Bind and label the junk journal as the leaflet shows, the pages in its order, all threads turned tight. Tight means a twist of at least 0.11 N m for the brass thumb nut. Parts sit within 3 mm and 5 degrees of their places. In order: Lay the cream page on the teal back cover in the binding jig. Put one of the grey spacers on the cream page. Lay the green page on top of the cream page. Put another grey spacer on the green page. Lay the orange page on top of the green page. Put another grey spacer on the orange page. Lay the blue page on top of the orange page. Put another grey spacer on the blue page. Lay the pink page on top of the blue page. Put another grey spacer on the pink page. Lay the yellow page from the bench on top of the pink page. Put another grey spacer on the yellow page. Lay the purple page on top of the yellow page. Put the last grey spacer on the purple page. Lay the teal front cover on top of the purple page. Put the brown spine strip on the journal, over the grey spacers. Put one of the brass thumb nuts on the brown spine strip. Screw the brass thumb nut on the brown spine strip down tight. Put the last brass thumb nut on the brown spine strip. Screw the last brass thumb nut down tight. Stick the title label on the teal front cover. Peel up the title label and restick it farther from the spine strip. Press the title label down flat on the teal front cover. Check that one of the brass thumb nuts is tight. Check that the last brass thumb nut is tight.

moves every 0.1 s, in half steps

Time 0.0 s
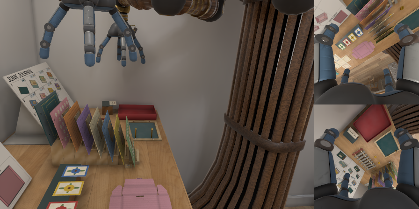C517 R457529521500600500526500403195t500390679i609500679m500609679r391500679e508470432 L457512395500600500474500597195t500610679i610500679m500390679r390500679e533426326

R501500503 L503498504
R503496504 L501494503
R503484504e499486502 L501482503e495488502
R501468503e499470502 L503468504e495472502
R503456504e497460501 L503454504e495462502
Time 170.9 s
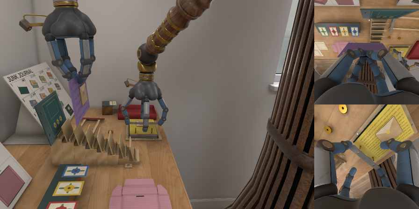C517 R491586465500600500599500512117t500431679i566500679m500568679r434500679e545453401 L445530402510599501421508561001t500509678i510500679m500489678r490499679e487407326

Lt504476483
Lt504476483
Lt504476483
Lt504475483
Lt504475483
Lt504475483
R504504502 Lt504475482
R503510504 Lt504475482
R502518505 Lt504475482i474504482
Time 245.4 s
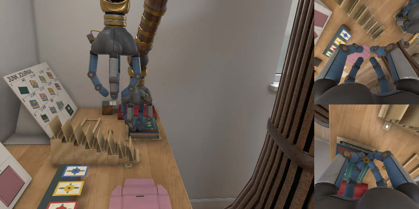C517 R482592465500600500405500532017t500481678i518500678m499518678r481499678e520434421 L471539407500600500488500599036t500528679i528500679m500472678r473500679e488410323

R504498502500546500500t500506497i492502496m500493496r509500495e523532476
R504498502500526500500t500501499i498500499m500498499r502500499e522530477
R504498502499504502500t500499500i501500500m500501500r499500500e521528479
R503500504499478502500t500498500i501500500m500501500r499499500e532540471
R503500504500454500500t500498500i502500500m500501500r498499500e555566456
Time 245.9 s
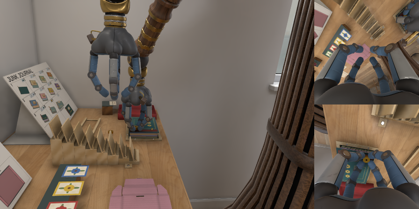C517 R482591465500600500411500546021t500479678i520500679m499520678r479499679e527442414 L471539407500600500488500599036t500528679i528500679m500472678r473500679e488410322

R502498501500428500500t500498500i502500500m500502500r497500500e564582456
R503498499500408500500t500494500i506500499m500506500r494501500
R504500502500400500500i506500500m500506500r494501500e535548484
R501500503499400502500m501505500
R501502503499402502500t500499501i503500501
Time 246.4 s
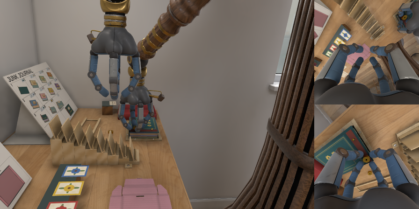C517 R482591465500600500407500464033t500473678i526500678m499526678r473499679e540457405 L471539407500600500488500599036t500528679i528500679m500472678r473500679e488410322

R504500502500402500500m501502500e529544492
R504498500500402500500
R504498502500402500500
R502500501500402500500r500501500e530548499
R501500503500402500500
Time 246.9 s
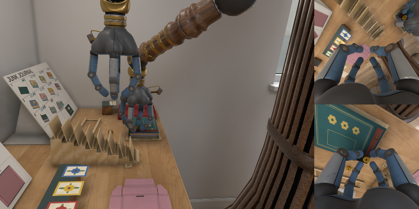C517 R482591465500600501484501401035t500473679i527500679m500528678r472500679e549469403 L471539407500600500488500599036t500528679i528500679m500472678r473500679e488410322

R501500503499400502500
R503500504499398502500e531552504
R504500502500396500500
R502498501500396500500e532558511
R502498501500396500500
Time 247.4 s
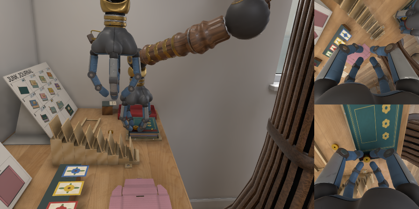C517 R482591465500600501574500432035t500473679i527500679m500528678r472500679e559483404 L471539407500600500488500599036t500528679i528500679m500472678r473500679e488410322

R504500502499398502500
R503500504497404501500e519540516
R503500504498412499500
R501500503500414500500
R502500501500406500500
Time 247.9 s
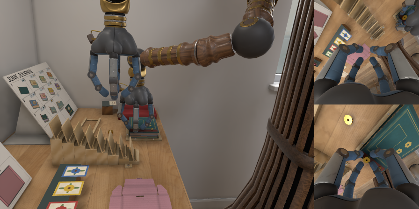C517 R482592465500600501600500507035t500473679i527500679m500528678r472500679e567496408 L471539407500600500488500599036t500528679i528500679m500472678r473500679e488410322

R503498499500400500500
R504498502497398501500e529562536
R504498502497396501500
R503500504500396500500
R501500503500398500500
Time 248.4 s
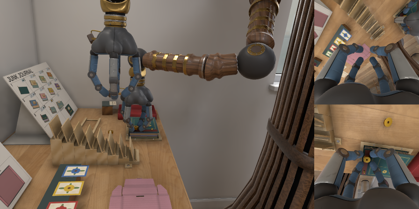C517 R482591465500600501540499592035t500473679i527500679m500528678r472500679e576512418 L471539407500600500488500599036t500528679i528500679m500472678r473500679e488410322

R501500503498398499500e518560558
R502500501498404499500t500504500i496500500m500497500r503500500e515550552
R504500502498426499500t500510500i491500500m500492500r509500500e501518521
R504500502498452499500t500512500i488500500m500489500r512500500
R502500501497476501500t500506500i494500500m500490500r507500500e494502504
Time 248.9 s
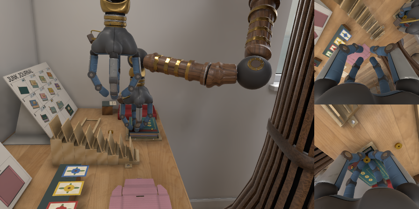C517 R482591465500600501474499597021t500481679i520500679m500522679r479500679e580522427 L471539407500600500488500599036t500528679i528500679m500472678r473500679e488410322

R501500503499492502500t500501500i494500500m500498500r506500500
R501500503500498500500t500505497i494500497m500496497r505500497
Rt500509495i489500493m500490494r511500493
Rt500512493i484500490m500485491r516500490
Ri485500491
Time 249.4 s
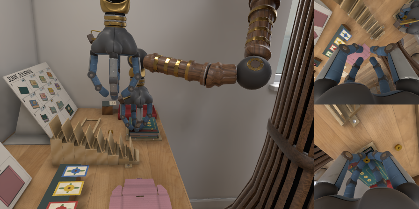C517 R482592465500600500470500595017t500483679i518500679m500519678r481500679e580522427 L471539407500600500488500599036t500528679i528500679m500472678r473500679e488410322

R504498502500508500500i486500492
R504498502500524500500
R501498503500546500500
R501498503499574502500
R502498501499596502500
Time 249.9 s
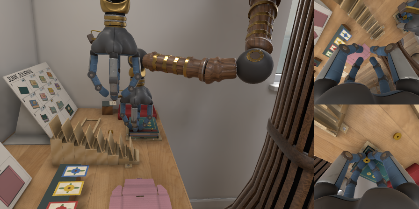C517 R482592465500600500514501599017t500483679i518500679m500519678r481500679e577516422 L471539407500600500488500599036t500528679i528500679m500472678r473500679e488410322

R502498501500604500500
R502498501501604498500
R504498502503604499500e467442464
R504496502502604501500
R504496502502602501500
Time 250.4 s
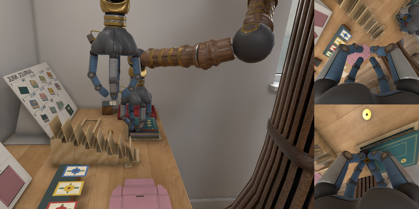C517 R482592465500600500591500541017t500483679i518500679m500519678r481500679e568499410 L471539407500600500488500599036t500528679i528500679m500472678r473500679e488410322

R502498501500602500500
R502498501500604500500e464444482
R503498499500604500500
R503498499500602500500
R503498499501604498500e461448492
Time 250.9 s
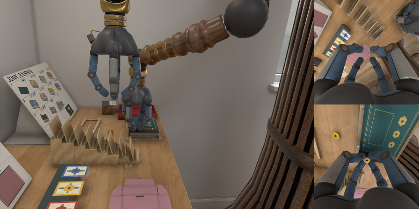C517 R482592465500600500584500446017t500483679i518500679m501519678r482500679e558482404 L471539407500600500488500599036t500528679i528500679m500472678r473500679e488410322

R501498498501604498500
R501498498500602500500
R501498498500600500500
R501498498500600500500e467458504
R500498500500598500500
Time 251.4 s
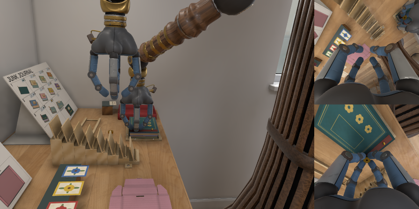C517 R482592465500600500511500401017t500483679i518499679m501519678r482500678e548468404 L471539407500600500488500599036t500528679i528500679m500472678r473500679e488410322

R500498500500598500500
R501498498500600500500
R501498498500598500500e468464511
R500498500500598500500
R502498501500598500500
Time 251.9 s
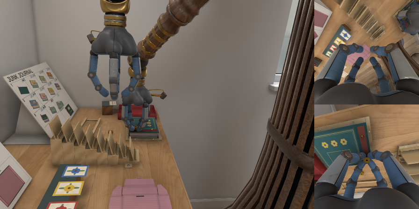C517 R482592465500600500426500433017t500483679i518499679m501519678r482500678e540457406 L471539407500600500488500599036t500528679i528500679m500472678r473500679e488410322

R500498500499600502500m499487493r514499492
R500498500499600502500e472470515
R500498500500598500500
R500498500500598500500
R499498502500584500500e486492511
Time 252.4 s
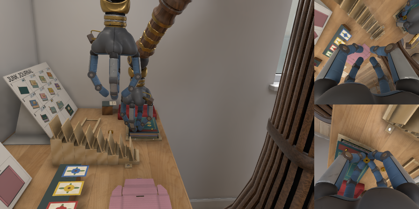C517 R483592465500600500402500522017t500483679i518500679m500519678r481500679e532447410 L471539407500600500488500599036t500528679i528500679m500472678r473500679e488410322

R501498503499562502500t500510495m500488494e509518495
R501498503499538502500t500505498i493500497m500494497r507500497
R501498503500518500500t500500499i501500500m501500500r500501500
R501498503500494500500t500499500m500501500r499500500
R501498503500470500500t500499500i502500500m500502500r499500500
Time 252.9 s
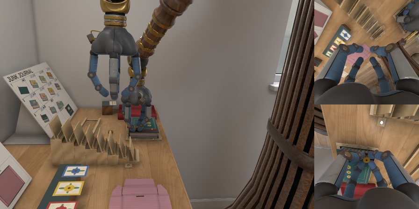C517 R482592465500600500412500547020t500481679i520499679m500521678r480500679e533448409 L471539407500600500488500599036t500528679i528500679m500472678r473500679e488410322

R502498501500442500500t500498499i502500499m500502499r498500499e519526489
R502498501499418502500t500497499i503500499m500503499r497500499
R504500502500404500500t500492499i507500500m500507500r492500499
R504500502500400500500m500506501r493500500e529540487
R503500504500402500500r496500500
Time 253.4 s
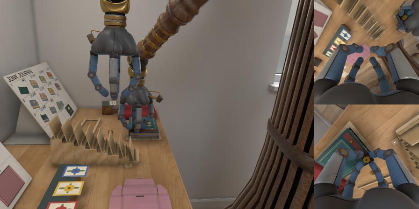C517 R482592465500600500406500466035t500472678i526500679m500527678r472500678e540456406 L471539407500600500488500599036t500528679i528500679m500472678r473500679e488410322

R501500503500402500500t500499501r499500501
R502500501500402500500e528544493
R504500502500402500500t500501500
R504498502499400502500e530548497
R502498501499400502500
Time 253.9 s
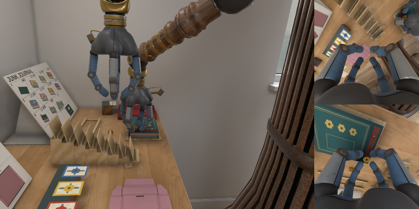C517 R482592465500600500473500404035t500473679i527500679m500528678r472500679e548468403 L471539407500600500488500599036t500528679i528500679m500472678r473500679e488410322

R504500502500402500500
R504500502500400500500e529552505
R502500501500398500500
R501500503500396500500e532558511
R502498501498396499500
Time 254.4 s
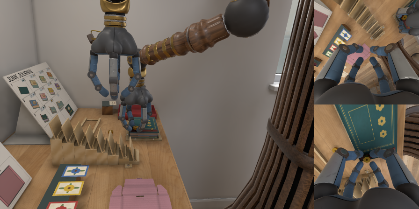C517 R482592465500600501565500424035t500473679i527500679m500528678r472500679e558482404 L471539407500600500488500599036t500528679i528500679m500472678r473500679e488410322

R504498502498398499500
R504500502499398502500e533560518
R502500501499396502500
R502500501500396500500
R501500503498396499500e531562533
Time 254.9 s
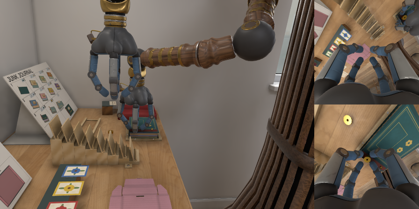C517 R482592465500600501599500514035t500473679i527500679m500528678r472500679e568497409 L471539407500600500488500599036t500528679i528500679m500472678r473500679e488410322

R503500504498398499500
R503500504497398501500
R503500504497396501500e529562545
R504498502500396500500
R504498502500398500500
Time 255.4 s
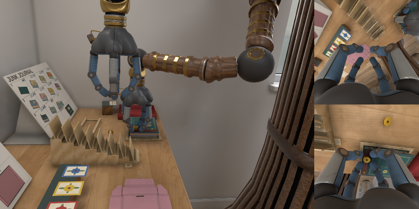C517 R482591465500600501551499586035t500473679i527500679m500528678r472500679e577515420 L471539407500600500488500599036t500528679i528500679m500472678r473500679e488410322

R502500501498398499500e519560561
R501500503498402499500t500503500i497500500m500498500r504500500
R503500504498424499500t500509500i491500500m500492500r509500500e500518522
R503500504497450501500t500512500i488500500m500489500r513500499e489486486
R502500501497474501500t500505500i494500500m500489500r506500499e485480480
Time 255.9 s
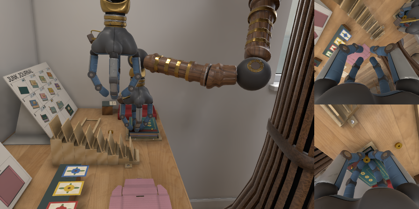C517 R482592465500600500472500596020t500481680i520500680m500521679r480499680e581523429 L471539407500600500488500599036t500528679i528500679m500472678r473500679e488410322

R502498501500490500500t500500499i499500500m500495500r506500500e486484484
Rt500504498i494500497m500496497r506501497
R502500501t500509496i488500494m500491494r511501494
Rt500512495i483500491m501485491r516501490
Rt500508496i488500493m501489494r512501493
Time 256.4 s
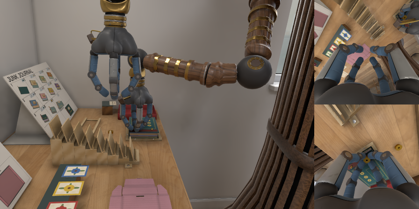C517 R482592465500600500470500595018t500482679i519500679m500520679r481499679e580521427 L471539407500600500488500599036t500528679i528500679m500472678r473500679e488410322

R501498503500504500500
R501498503500522500500
R501498503499544502500i488499494m501488493
R502498501499572502500t500508496r513500493
R502498501500594500500t500509495i486501493m499487493r515499492
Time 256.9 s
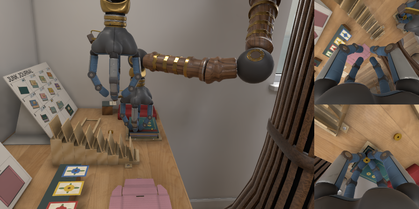C517 R482592465500600500513500599017t500482679i519498679m501519678r482501679e577516421 L471539407500600500488500599036t500528679i528500679m500472678r473500679e488410322

R502498501500602500500t500510495i485502492m498486493r515498492
R502498501502604501500
R502498501502604501500m498486492r515497492e466440465
R504498502500604500500
R504498502500604500500
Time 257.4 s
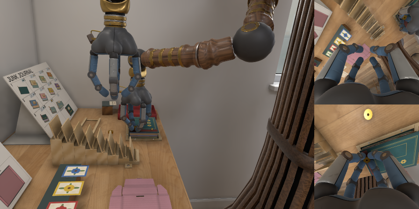C517 R482592465499600499590501543017t500482679i519499679m501519678r482500679e568498410 L471539407500600500488500599036t500528679i528500679m500472678r473500679e488410323

R502498501501604498500e462444477
R502498501501602498500
R502498501500602500500
R502498501500604500500i485503492
R502498501500604500500e463448493
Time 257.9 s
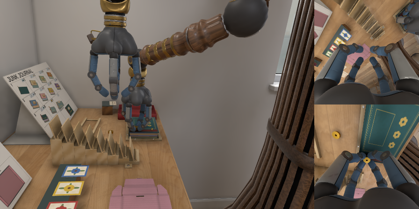C517 R482592465500600500585500447017t500483679i519499679m501519678r482500679e557482404 L471539407500600500488500599036t500528679i528500679m500472678r473500679e488410322

R503498499501604498500
R503498499501602498500
R503498499500600500500e467454499
R503498499500600500500
R502498501500600500500
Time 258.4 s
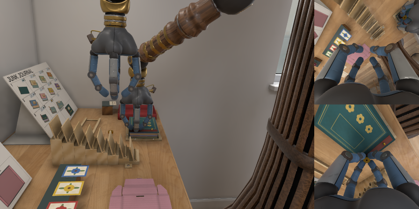C517 R482592465500600500503500400017t500482679i519500679m501519678r482500679e548468403 L471539407500600500488500599036t500528679i528500679m500472678r473500679e488410322

R502498501500598500500e467462508
R502498501500598500500
R502498501500598500500m497486493r515497492
R500498500500598500500
R500498500500598500500
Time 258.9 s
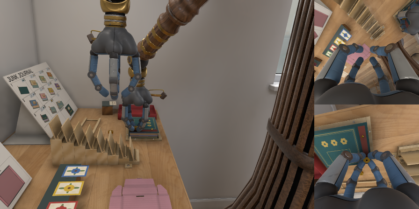C517 R482592465500600501421501439017t500482679i518500679m500519678r482499679e539456406 L471539407500600500488500599036t500528679i528500679m500472678r473500679e488410322

R502498501499600502500e470470516
R502498501499600502500
R502498501500598500500
R501498503500598500500e470474521
R501498503499586502500e486492511
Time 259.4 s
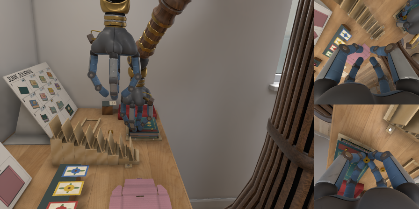C517 R482592465500600500404500528017t500482679i518500679m499519678r481499679e532447410 L471539407500600500488500599036t500528679i528500679m500472678r473500679e488410322

R501498503499566502500e506512496
R501498503500540500500t500505497i493500496m500493496r508499496
R501498503500518500500t500501500i499500500m500500501r501500500
R501498503500496500500t500499500i501500500m500501500r499500500e503510499
R502500501500472500500t500499500i501501500m500502500r499500500
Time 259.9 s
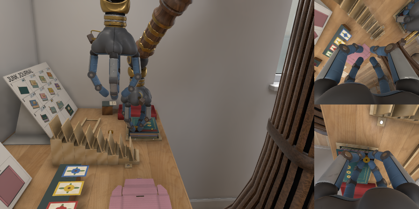C517 R482592465500600500412500547020t500480680i520499680m499520679r480499680e533448409 L471539407500600500488500599036t500528679i528500679m500472678r473500679e488410322

R502500501499446502500t500498499i502501499m500502499r498500499
R502498501499420502500t500498499i503500499m500503499r498500499
R503500504500406500500t500492499i508500500m500508500r492501499e527536486
R504500502500402500500m500506501r493501500
R504500502500400500500t500495500r495501500
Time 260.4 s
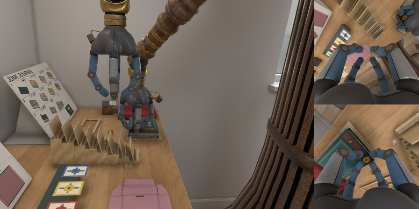C517 R482592465500600500405500469035t500472679i527500679m499527679r473499679e539456406 L471539407500600500488500599036t500528679i528500679m500472678r473500679e488410322

R504500502500400500500e526544493
R504500502500402500500m501500500
R502498501500402500500e529546494
R501498503500402500500
R504500502500402500500
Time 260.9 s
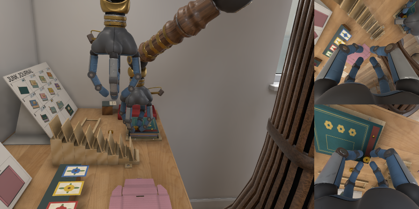C517 R482592465500600501462501408036t500472679i528500679m500527679r472500679e547467404 L471539407500600500488500599036t500528679i528500679m500472678r473500679e488410322

R504500502499402502500e531550500
R502498501499398502500
R502498501500396500500
R502500501500398500500e531556510
R504500502500398500500
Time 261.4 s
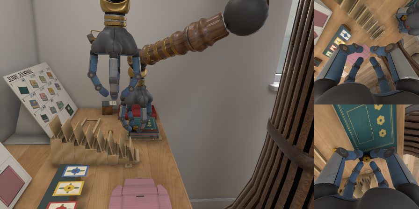C517 R482592465500600501555500417036t500472679i528500679m500527679r472500679e557481404 L471539407500600500488500599036t500528679i528500679m500472678r473500679e488410322

R503500504500396500500
R501500503498396499500e531558519
R502500501497398501500
R504500502497398501500
R504500502500396500500e532562531
